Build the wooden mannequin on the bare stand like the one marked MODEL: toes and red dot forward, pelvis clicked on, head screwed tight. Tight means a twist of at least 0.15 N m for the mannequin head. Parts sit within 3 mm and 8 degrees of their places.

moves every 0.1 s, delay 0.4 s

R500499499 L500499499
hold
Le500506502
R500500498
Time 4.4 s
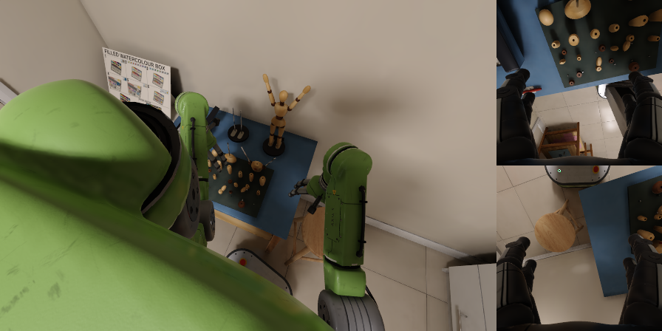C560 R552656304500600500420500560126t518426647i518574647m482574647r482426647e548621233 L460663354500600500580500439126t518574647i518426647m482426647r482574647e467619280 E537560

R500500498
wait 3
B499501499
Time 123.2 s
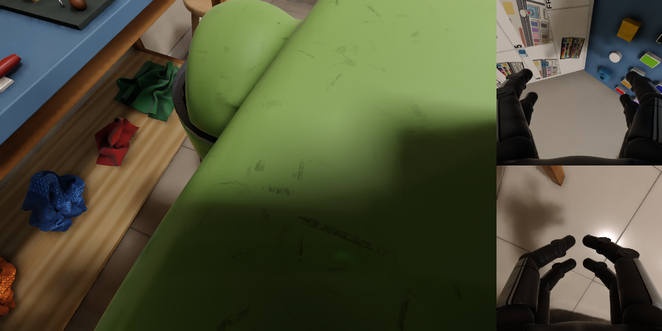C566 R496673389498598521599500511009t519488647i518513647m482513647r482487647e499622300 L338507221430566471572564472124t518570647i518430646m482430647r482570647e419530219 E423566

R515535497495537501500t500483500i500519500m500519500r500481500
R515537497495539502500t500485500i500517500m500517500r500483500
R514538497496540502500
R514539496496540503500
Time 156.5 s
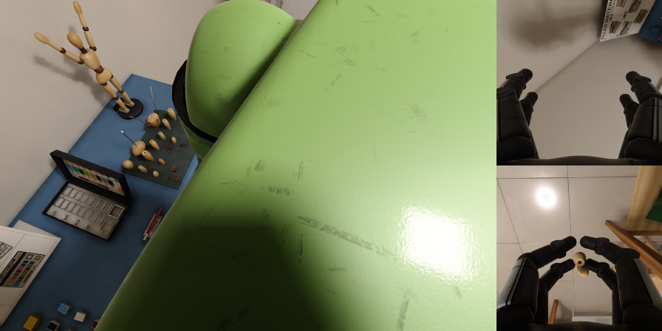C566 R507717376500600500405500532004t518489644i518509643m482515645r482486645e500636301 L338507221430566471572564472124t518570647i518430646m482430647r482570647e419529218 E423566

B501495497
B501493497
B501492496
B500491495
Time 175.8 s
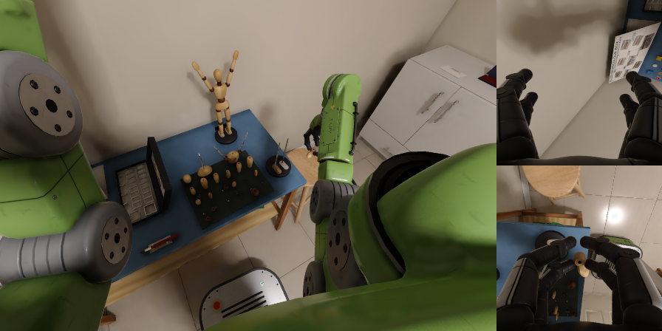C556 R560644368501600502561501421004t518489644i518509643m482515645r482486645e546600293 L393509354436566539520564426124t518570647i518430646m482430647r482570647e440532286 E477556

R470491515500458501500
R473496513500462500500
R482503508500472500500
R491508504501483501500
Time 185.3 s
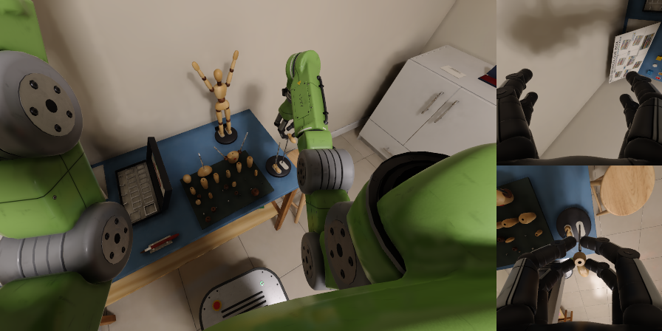C556 R537640382500600499595500530004t518489644i518509643m482515645r482486645e539589306 L393509354436566539520564426124t518570647i518430646m482430647r482570647e440532286 E477556

R500509498500500500500t500502499i500497499m500493498r500506498
R499514499498500499500r500506498
R499519501493500498500t500502500
R499521502489500497500i500499500
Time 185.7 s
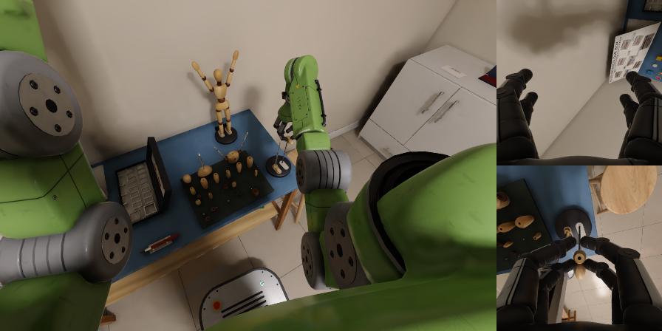C556 R537643382501600499596500527004t518489644i518509643m482513645r482488645e539591306 L393509354436566539520564426124t518570647i518430646m482430647r482570647e440532286 E477556

R499523502486500496500
R498529501486500495500
R498536500489499496500
R499540499494499496500
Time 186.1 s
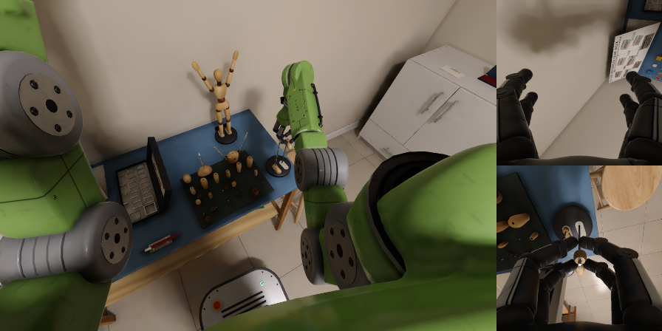C556 R537649383502600492596500527000t518491644i518507643m482513645r482490644e538593310 L393509354436566539520564426124t518570647i518430646m482430647r482570647e440532287 E477556

R500530499
R500526497
R500525497502500500500
R500525498
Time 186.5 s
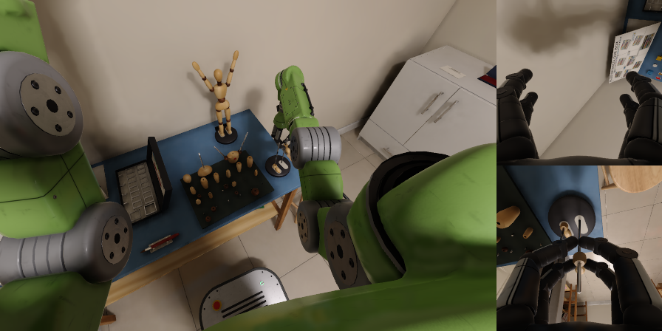C556 R537660382506596473596501527000t518491644i518507643m482513645r482488645e537589322 L393510354436566539520564426124t518570647i518430646m482430647r482570647e440532286 E477556

R500521499
R500515499
hold
hold
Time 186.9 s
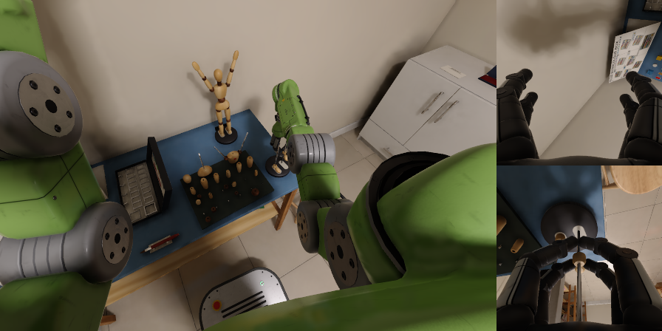C556 R537671383508596473596500527000t518491644i518507643m482512645r482488645e536596323 L393509354436565539520564426124t518570647i518430646m482430647r482570647e440532286 E477556

hold
hold
hold
R500506499
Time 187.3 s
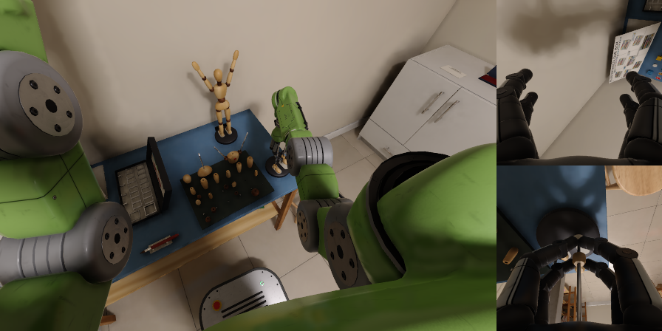C556 R537676382508596473596500527000t518491644i518507643m482512645r482487645e537599323 L393509354436566539520564426124t518570647i518430646m482430647r482570647e440532286 E477556

R500512499
R500513499
R500509499
R500505498
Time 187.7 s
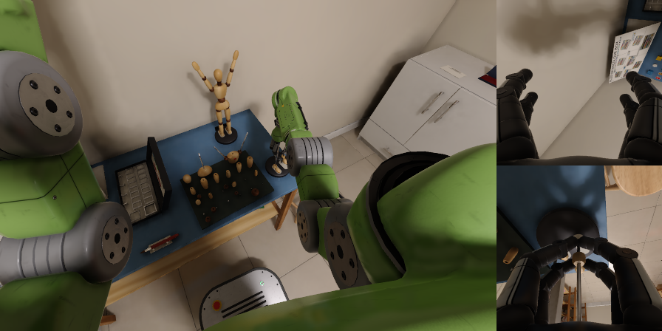C556 R537676382508596474596500527000t518491644i518507643m482512645r482487645e537600323 L393509354436566539520564426124t518570647i518430646m482430647r482570647e440532286 E477556

hold
Re499512500
Re500510500
hold
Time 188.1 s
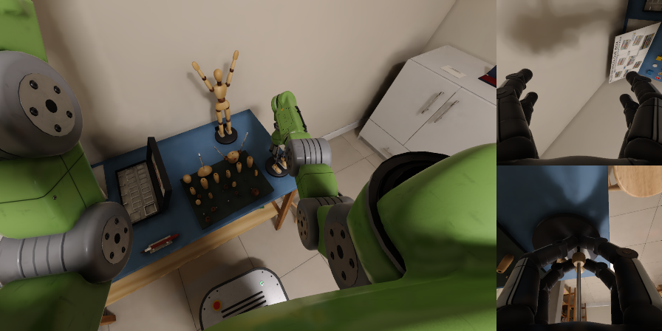C556 R537681382508596473596500527000t518491644i518507643m482512645r482487645e536602324 L393509354436566539520564426124t518570647i518430646m482430647r482570647e440532286 E477556

hold
hold
L495494487501498500500
R500496499t500497501i500503501m500498499r500503499 L491488476502496500500
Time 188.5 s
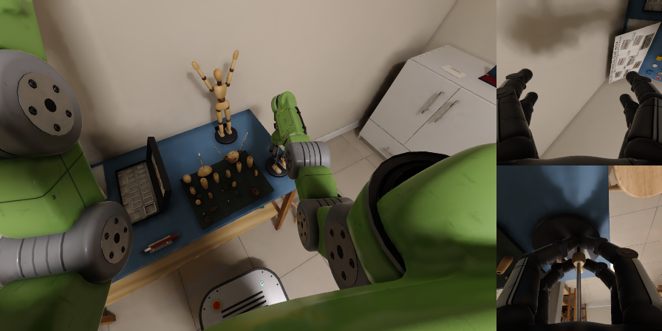C556 R537681382508596474596500527000t518491644i518507643m482512645r482487645e537604323 L393509354436566539520564426124t518570647i518430646m482430647r482570647e440531286 E477556

R500485499t500492502i500509503m500504501r500497501 L486482465503493500500
R500472498t500489502i500513503m500508501r500493501 L483479458504491501500
R499457498m500508502r500493501e500487498 L480476453504490501500
R499447498i500507501e499483499 L480476452504489501500
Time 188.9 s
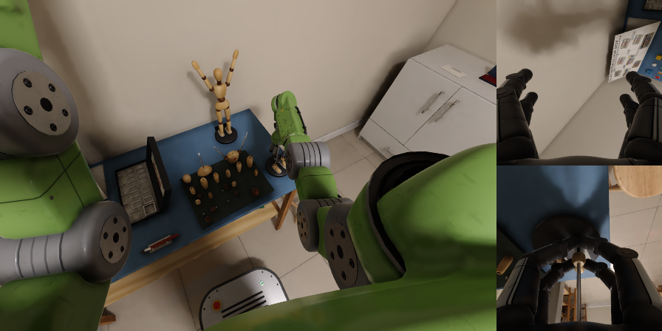C556 R537681382508596473596500527000t518491644i518507643m482512645r482487645e537604323 L392507351435565539521565427124t518570647i518430646m482430647r482570647e440531285 E477556

R499442498r500494501 L480476452504489501500
R499441498t500498500i500503500m500502500r500493501 L480476452504489502500
R496442499499503500500r500493501e499466506 L479477452504489502500
R489445501500509500500r500493501 L479477452504489502500
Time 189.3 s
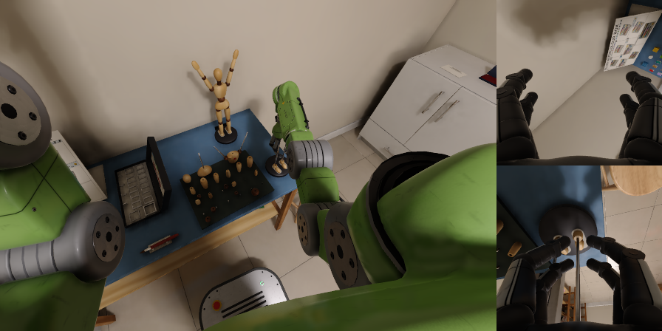C556 R537668382508596474596500527022t518481646i518518646m482519646r482483646e537601321 L385498335430563534529569433124t518570647i518430646m482430647r482570647e437528279 E477556

R472457503502522502500 L480477453504489502500
R456471503505534504500r500501500 L480477453504489502500
R449495492508540506500e491527482 L480478454504490502500
R450515478510541507500 L480478454504490503500
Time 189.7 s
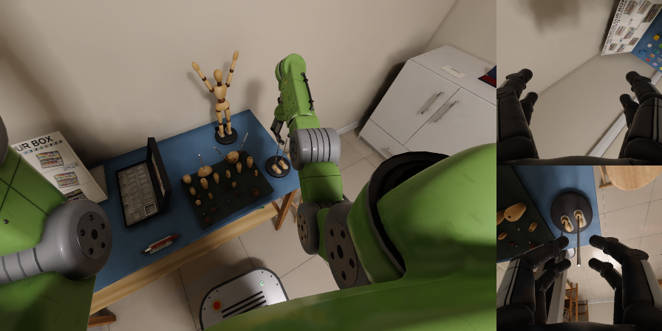C556 R536646383507596474597500524027t518479646i518522646m482521647r482478647e537590321 L377490316424559526537573443124t518570647i518430646m482430647r482570647e434525272 E477556

R454529468508542508500e496559452 L480478452504489503500
R457533465505542509500 L481477451504489504500
R456536466500542508500e495548458 L481478452503489504500e484491491
R454537469494539506500r500501500e497526478 L481479454503489504500e483490490
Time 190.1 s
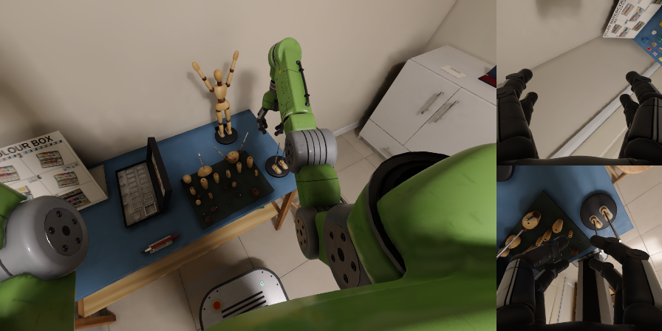C556 R518637382491598484597506477028t518478646i518522646m482522647r482477647e534588319 L368480297419556518543577453124t518570647i518430646m482430647r482570647e430519265 E477556

R450537474490527502500 L481479455503489504500e483489487
R447536477488513498500 L481480455503490504500e483489485
R446532481489504497500 L481480455503490504500
R450526485492501498500 L483481456503490504500
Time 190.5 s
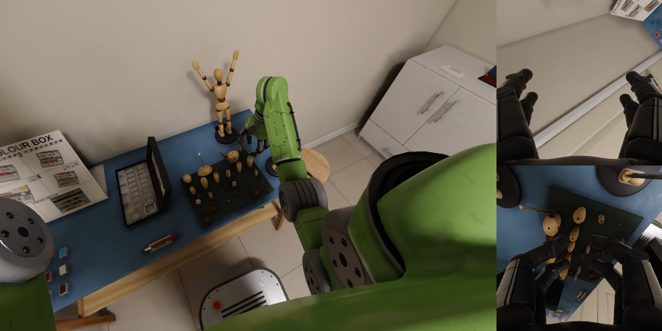C556 R499651370476597500567516428028t518478646i518522646m482522647r482478647e532612301 L360471278415551508546581464124t518570647i518430646m482430647r482570647e424514260 E477556

R465521490496500499500 L488485465502492503500
R481515495 L494489475501495502500
R493509498 L499493487
hold
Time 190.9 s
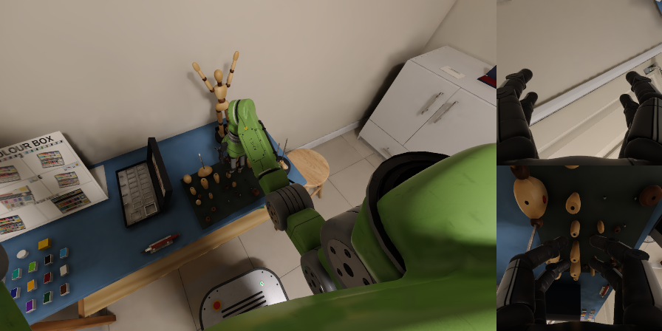C556 R478666361478597488553502415028t518479646i518522646m482522647r482478647e525617298 L352463259412548497547585474124t518570647i518430646m482430647r482570647e418509252 E477556

L503499500500500501500
Re498511504 L502500500
Re498511504
Re499510503 Le498501501
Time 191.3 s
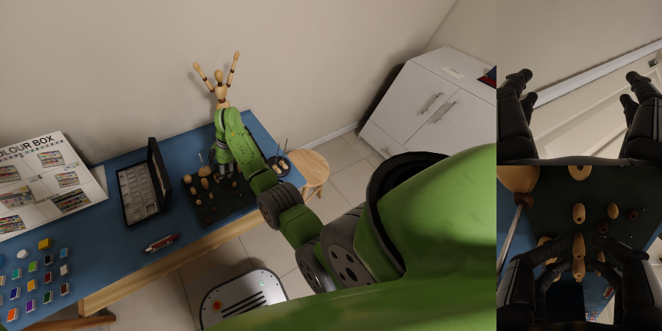C556 R470672359478597486553500415028t518479646i518522646m482522647r482478647e520619300 L349460251412546493547586478124t518570647i518430646m482430647r482570647e416506247 E477556

hold
hold
hold
hold
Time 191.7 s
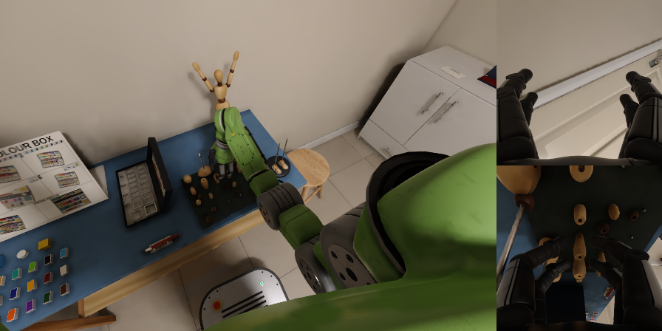C556 R470672359478597487553500415028t518479646i518522646m482522647r482478647e520620300 L349460251411546493546586478124t518570647i518430646m482430647r482570647e415507247 E477556

hold
L502499499
R502500500 L503499499
L504499499
hold
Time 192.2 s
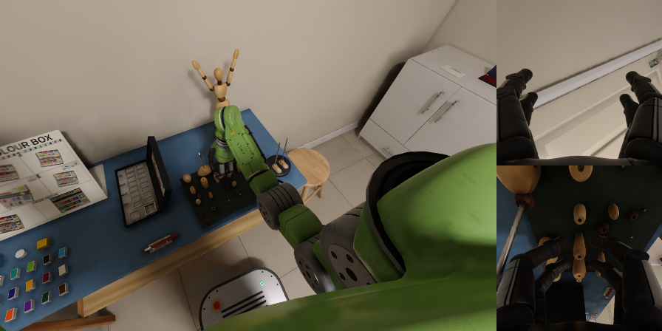C556 R470670359478597487553500415028t518479646i518522646m482522647r482478647e520620300 L349458251411546493546586478124t518570647i518430646m482430647r482570647e415505248 E477556

hold
hold
R501505499t500498500i500501500m500502500r500498500
R501511499499501500500
R501513499
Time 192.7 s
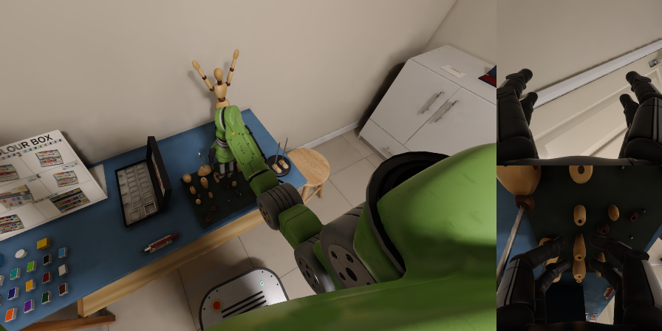C556 R470670359478597487553500415028t518479646i518522646m482522647r482478647e520621300 L349458251411545493546586478124t518570647i518430646m482430647r482570647e415505248 E477556

R501511499
R501508499
R501505499t500502500i500498500m500497500r500504500
R501502499t500508500i500492500m500491500r500506500
Rt500510500i500490500m500495500
